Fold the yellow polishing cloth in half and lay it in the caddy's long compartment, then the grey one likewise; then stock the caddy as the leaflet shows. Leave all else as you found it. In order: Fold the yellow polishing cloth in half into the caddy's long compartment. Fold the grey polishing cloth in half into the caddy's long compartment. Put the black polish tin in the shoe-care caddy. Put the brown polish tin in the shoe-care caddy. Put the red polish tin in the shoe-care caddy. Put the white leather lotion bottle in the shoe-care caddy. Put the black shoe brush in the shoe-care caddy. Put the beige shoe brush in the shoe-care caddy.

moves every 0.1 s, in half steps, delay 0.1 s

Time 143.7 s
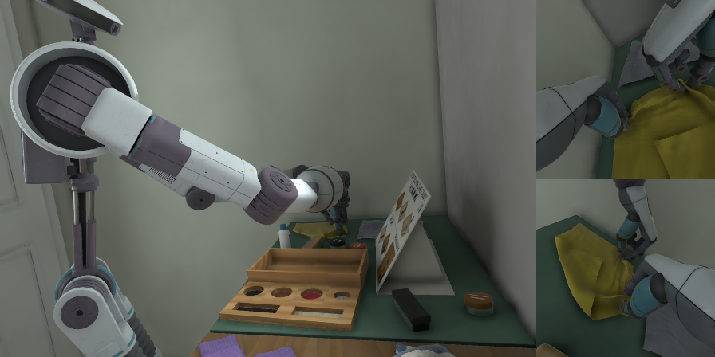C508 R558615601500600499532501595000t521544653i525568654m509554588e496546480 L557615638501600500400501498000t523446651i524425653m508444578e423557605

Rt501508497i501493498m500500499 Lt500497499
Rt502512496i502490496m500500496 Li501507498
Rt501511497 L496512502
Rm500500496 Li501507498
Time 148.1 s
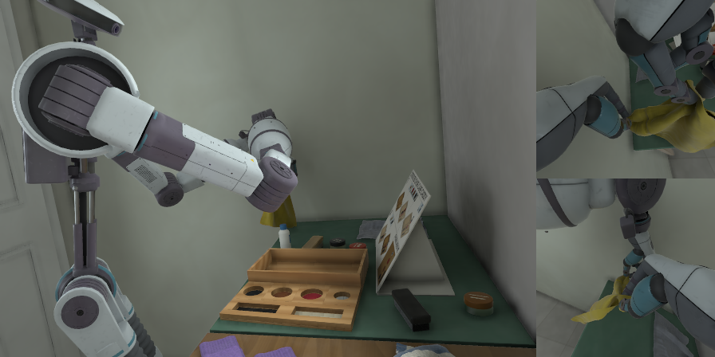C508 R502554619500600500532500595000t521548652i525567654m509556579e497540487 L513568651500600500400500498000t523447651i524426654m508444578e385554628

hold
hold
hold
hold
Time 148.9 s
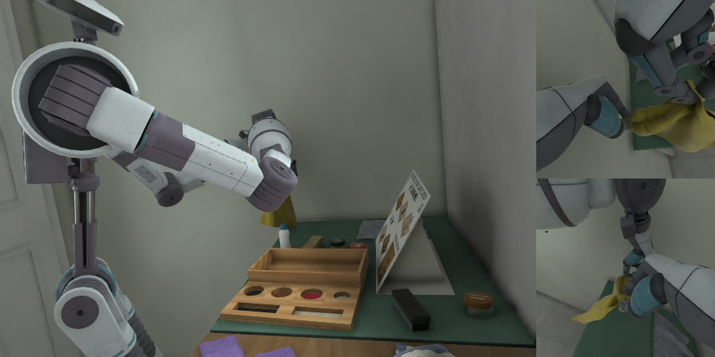C508 R502554619500600500532500595000t521548652i525567654m509556579e497540487 L513568651500600500400500498000t523447651i524426654m508444578e385554628

hold
hold
hold
hold
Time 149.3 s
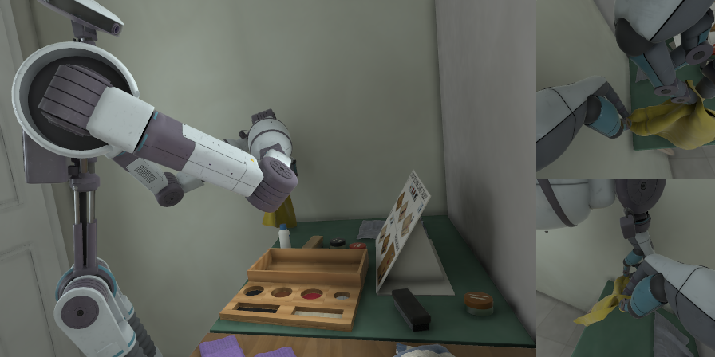C508 R502554619500600500532500595000t521548652i525567654m509556579e497540487 L513569651500600500400500498000t523447651i524426654m508444578e385554628

hold
hold
hold
hold
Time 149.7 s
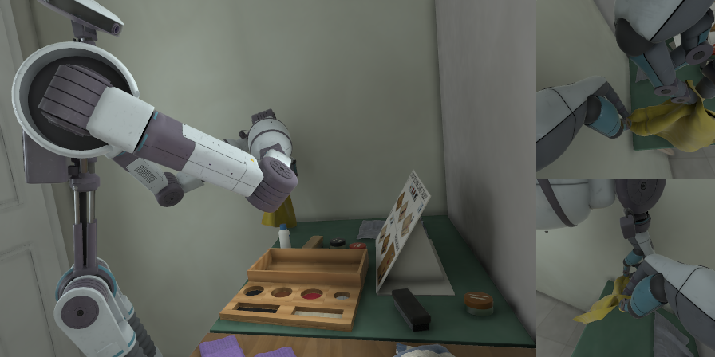C508 R502554619500600500532500595000t521548652i525567654m509556579e497540487 L513569651500600500400500498000t523447651i524426654m508444578e385554628

hold
hold
hold
hold
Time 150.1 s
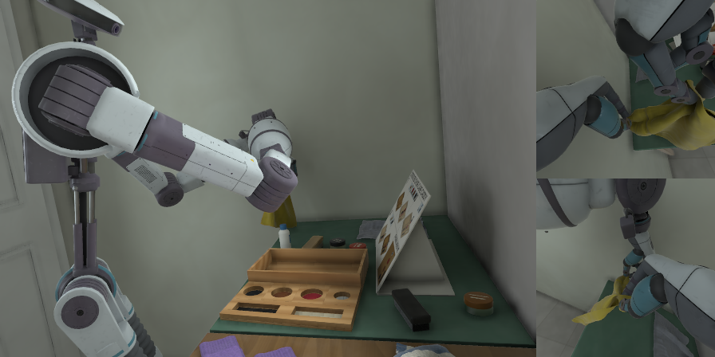C508 R502554619500600500532500595000t521548652i525567654m509556579e497540487 L513569651500600500400500498000t523447651i524426654m508444578e385554628

hold
hold
hold
hold
hold
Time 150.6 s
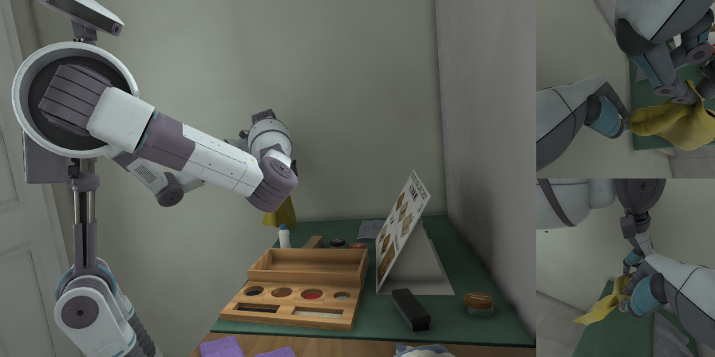C508 R502554619500600500532500595000t521548652i525567654m509556579e497540487 L513569651500600500400500498000t523447651i524426654m508444578e385554628

hold
hold
hold
hold
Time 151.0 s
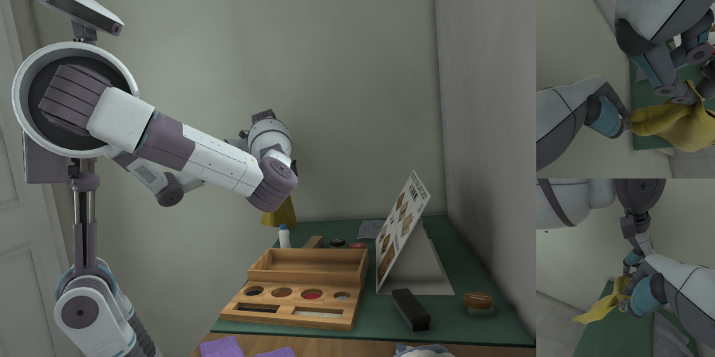C508 R502554619500600500532500595000t521548652i525567654m509556579e497540487 L513569651500600500400500498000t523447651i524426654m508444578e385554628

hold
hold
hold
hold
hold
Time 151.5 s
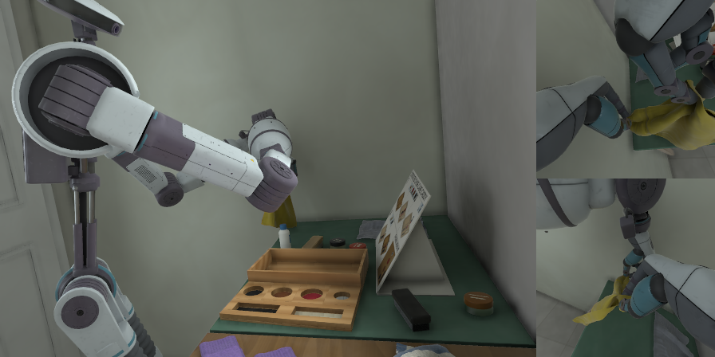C508 R502554619500600500532500595000t521548652i525567654m509556579e497540487 L513569651500600500400500498000t523447651i524426654m508444578e385554628

hold
hold
R506502499500494500500 L502502500
R512504497500486500500 L504506500
R521506493500478500500 L506510501
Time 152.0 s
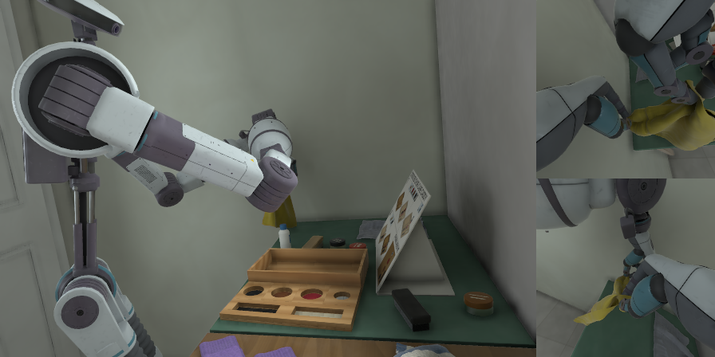C508 R502555619500600500529500596000t521548652i525567654m509556579e497539487 L514569651500600500400500498000t523447651i524426654m508444578e386554627

R527510491502470500500e518486482 L510514501
R533516490500466500500 L514518500
R537522488500466502500 L516524498
R539532487500474502500 L522532495
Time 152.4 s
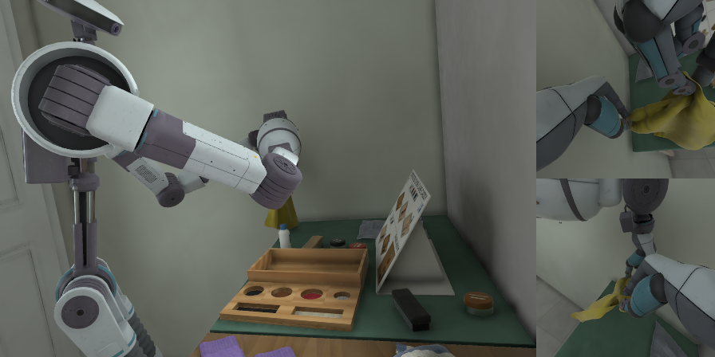C508 R508557617501600500507500600000t521548652i525567654m509556579e501537483 L516572651500600500400500498000t523447651i524426654m508444578e387555626

R541540487500484500500 L525538493
R541546487500490500500 L529542488
R541548487 L531544488
R539550487502496500500 L531546488
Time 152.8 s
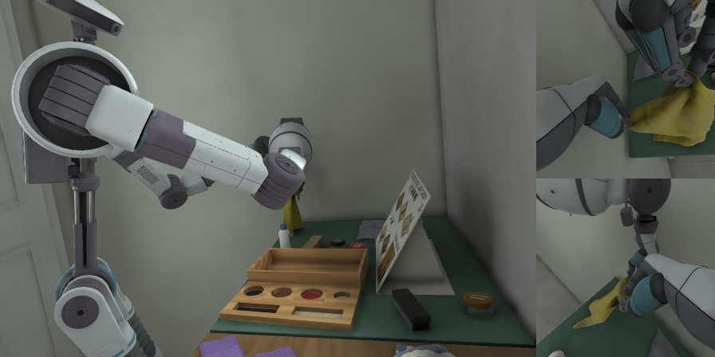C508 R516565614501600500496500600000t521548652i525567654m509556579e501537481 L521580649500600500400500498000t523447651i524426654m508444578e391557624

R537548488502496500500 L529546488
R537548488500496500500 L529546488
R535544488500496500500 L529544488
R529536490 L521534493
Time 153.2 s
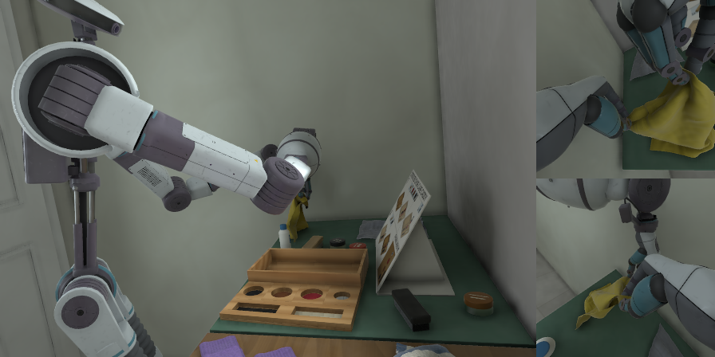C508 R525577611500600500492500600000t522548652i525567654m509556579e500540479 L528591647500600500400500498000t523447651i524426654m508444578e397560619

R519524494 L515522494
R510512497 L508510497
hold
hold
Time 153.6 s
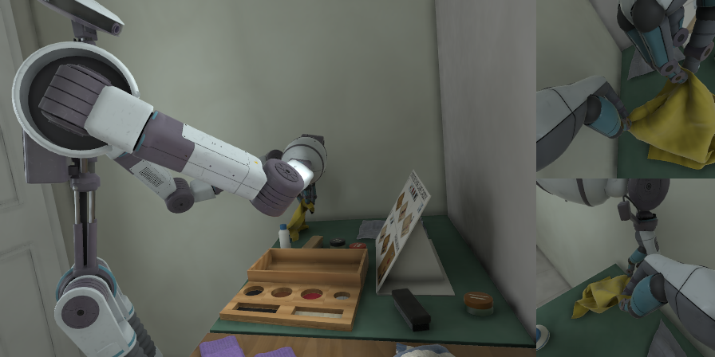C508 R529581610500600500491500600000t522548652i525567654m509556579e500541478 L531595646500600500400500498000t523447651i524426654m508444578e398560617

R498500500500498500500 L498500500
hold
hold
hold
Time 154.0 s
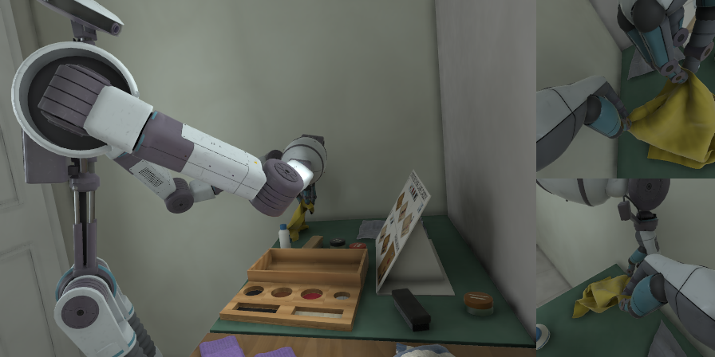C508 R529581610500600500491500600000t522548652i525567654m509556579e500541479 L531595646500600500400500498000t523447651i524426654m508444578e398560617

hold
hold
L500498500
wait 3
R510506497500502500500 L510504497
R523512493500506500500 L521508493
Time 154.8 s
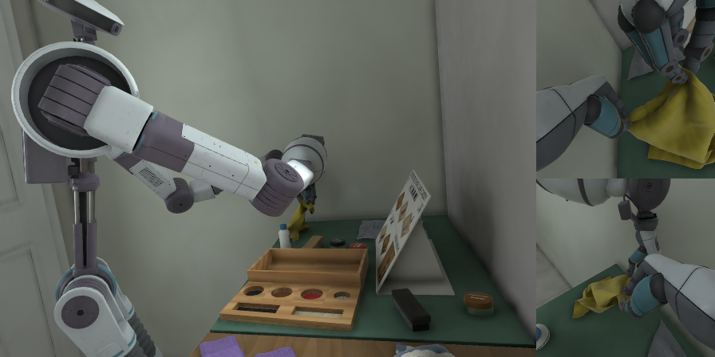C508 R529581610500600500491500600000t522548652i525567654m509556579e500541478 L531595646500600500400500498000t523447651i524426654m508444578e399560617

R539522489500510500500 L535512490
R548530484500512500500 L545516487
R552534484500512500500 L548518484
R554534483500512500500 L548518484
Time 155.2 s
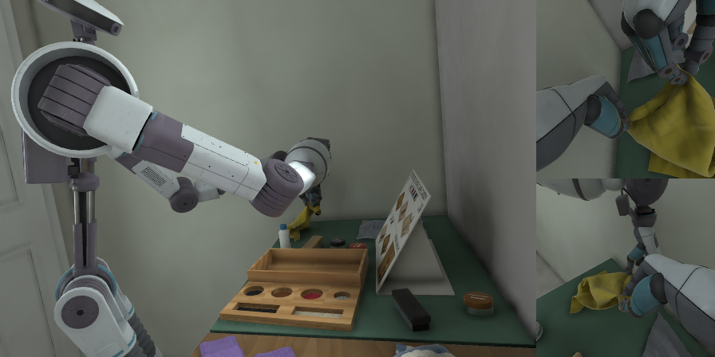C508 R536586608500600500497500600000t522548652i525567654m509556579e500541478 L538597644500600500400500498000t523447651i524426654m508444578e405560615

R552532484500514498500 L547516486
R548532484500514498500 L543516489
R545532487500514500500 L539516487
R543532487502514500500 L537516488
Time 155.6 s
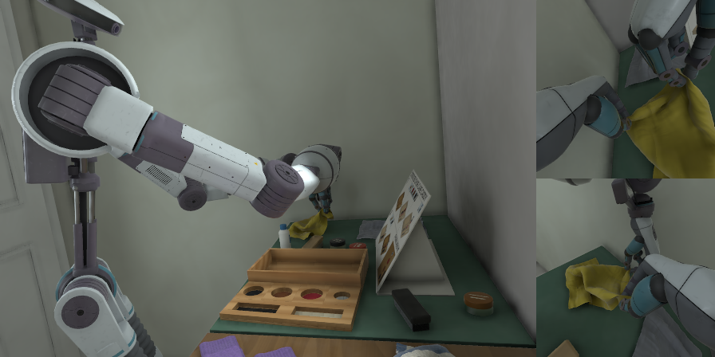C508 R547593604500600500507500600000t521548652i525567654m509556579e500542477 L548601641500600500400500498000t523447651i524426654m508444578e414558611

R541534487500514498500 L535516490
R539534487500514498500 L533516492
R537530489500512498500 L533518490
R537532489500512498500e502496502 L531516490
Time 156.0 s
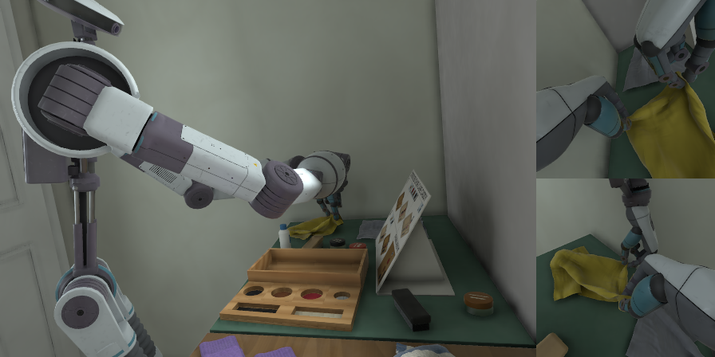C508 R557601601500600500518500598000t521548652i525567654m509556579e499542478 L556605638500600500400500498000t523447651i524426654m508444578e424556607

R531526492500512500500 L525514491
R523520493500508500500 L519508494
R512510497 L510502499
R502502498502502498500 L502502500
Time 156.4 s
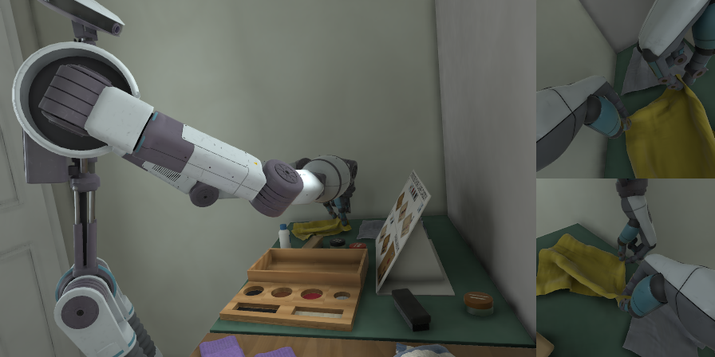C508 R564606600500600499525501597000t521548652i525567654m509556579e499541480 L562608636500600500400500498000t523447651i524426654m508444578e428554605

R498500500
hold
hold
hold
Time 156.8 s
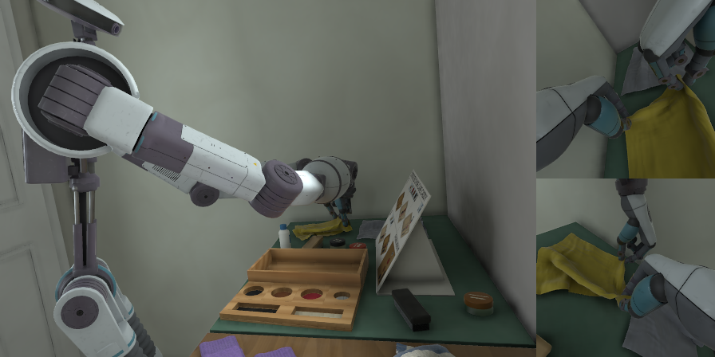C508 R563606600501600500526500597000t521548652i525567654m509556579e499542479 L561608636500600500400500498000t523447651i524426654m508444578e428555605

hold
R500508500500502500500 L500506500
R498518500500504500500 L500512502
R498530500498508500500 L498522502
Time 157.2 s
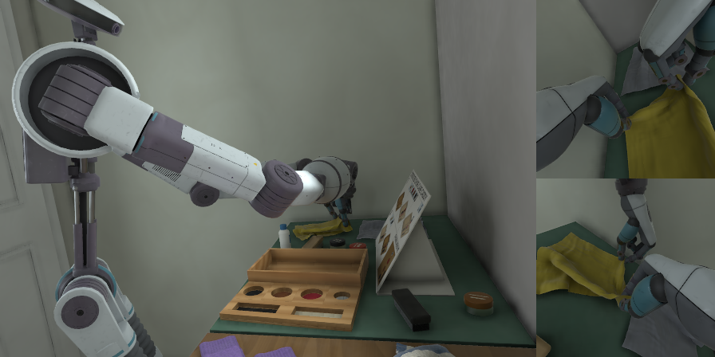C508 R564607600501600500526500597000t521548652i525567654m509556579e499542479 L562608636500600500400500498000t523447651i524426654m508444578e428555605

R500536500500510500500 L498526504
R502530500500508500500 L500526502
R502522498 L502518500
R502508500 L502508500
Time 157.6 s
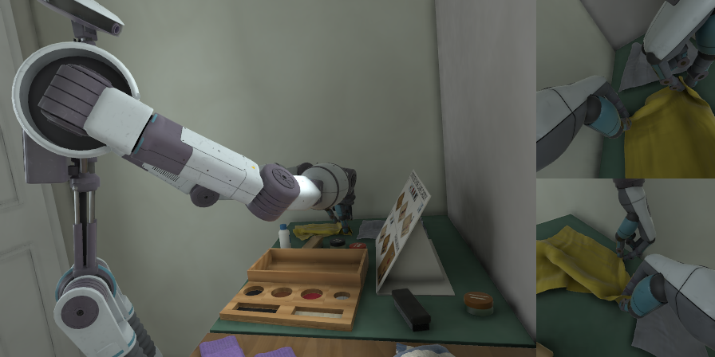C508 R563614599500600500532500595000t521548652i525567654m509556579e497544480 L561614637500600500400500498000t523447651i524426654m508444578e428555604

hold
L498502500
hold
hold
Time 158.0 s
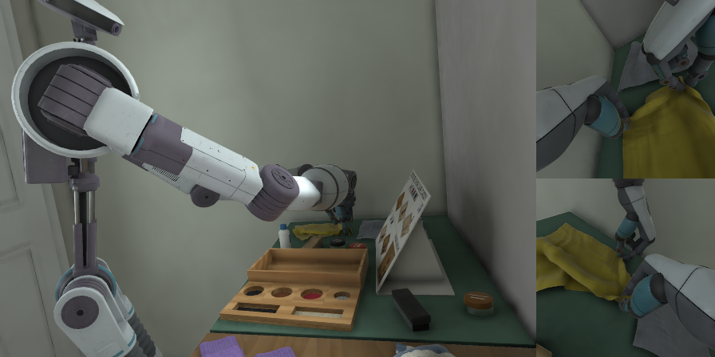C508 R564615599500600500532500595000t521548652i525567654m509556579e497544481 L562615637500600500400500498000t523447651i524426654m508444578e429555604

hold
R500504500 L500504500
R500508500 L500506500
R500510500 L500508500
R500512500 L500510500
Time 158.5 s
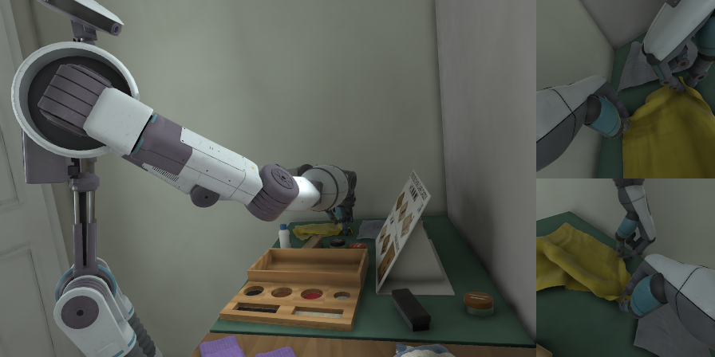C508 R564615599500600500532500595000t521548652i525567654m509556579e496544481 L562615637501600500400501498000t523447651i524426654m508444578e429555604

hold
hold
Rt501505498i501495498m500500501 Lt499500500i501504499m500500501
R498512498t500489501i499511501m500499506 L502510502t499515502i499491501m500502504
R498512496t500472502i497529501m500499512 L504510502t499530503i498478501m500500508
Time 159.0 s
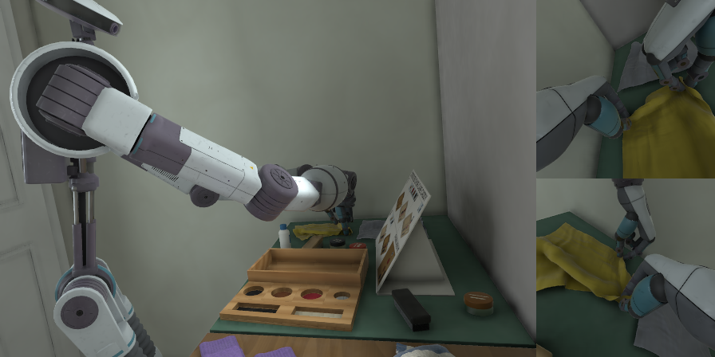C508 R564615599500600500532500595000t521548652i525567654m509556579e496544481 L562615637501600500400501498000t523447651i524426653m508444578e429555604

R497510494t501472502i497535501m500499507 L506510501t499536503i497476502m500501508
R499510494t501469501i497535500 L508510501t500535501i497471501
R501512492t500469499i498527499m500500503 L508512501t500532500i498478500m500500507
R501510492t500471498i499518498m500500505 L508512503t500528498i499482499m500500506
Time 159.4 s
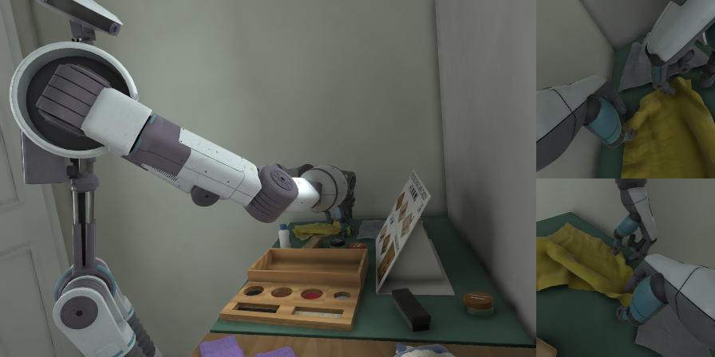C508 R563615598500600500532500595032t522525653i522601654m509554588e496545479 L563615637501600500400501498031t522476653i522404654m508445587e430554603

R501510492t499474498i499507499 L508510503t500520498i499484499
R503508492t500482498i500495501 L508508501i499486499
R503506492t500494500 L510508501t500499501
R503506494t500517502i501481501m500500497 L512506501t500489502i499492500
